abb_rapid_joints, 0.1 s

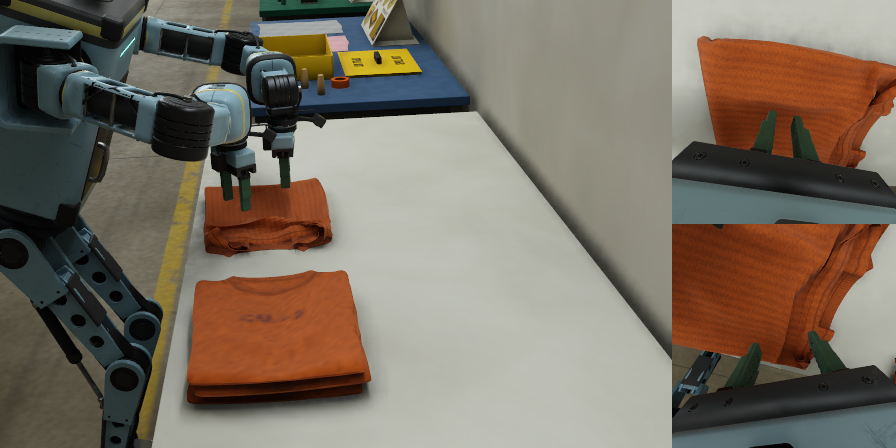R joints 103 41 -99 125 77 -82 53, 367 -146 885, 0 0 -100, 55 -84 0, 66. L joints 97 8 -89 85 76 -87 75, 470 -29 879, 0 -2 -100, -2 -100 2, 22. Torso joints 451. Base. Camera 532 -1828 1584, 3 91 -41, 100 -4 -3
T_ROB_R: MoveAbsJ [103.2,40.7,-99.3,125.2,76.5,-81.6,52.8], vmax, fine, tool0;
T_ROB_R: g_MoveTo 65.6;
T_ROB_L: MoveAbsJ [96.8,7.9,-88.6,84.6,76.3,-86.7,75.3], vmax, fine, tool0;
T_ROB_L: g_MoveTo 21.8;
Set_torso [450.6];
Set_base [0.0,0.0,0.0];

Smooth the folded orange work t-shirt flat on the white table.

T_ROB_R: MoveAbsJ [103.6,41.0,-99.5,123.7,76.7,-80.9,43.5], vmax, fine, tool0;
T_ROB_R: g_MoveTo 68.1;
T_ROB_L: MoveAbsJ [96.4,10.1,-89.0,88.4,75.7,-87.0,76.7], vmax, fine, tool0;
Set_base [0.0,0.2,0.0];
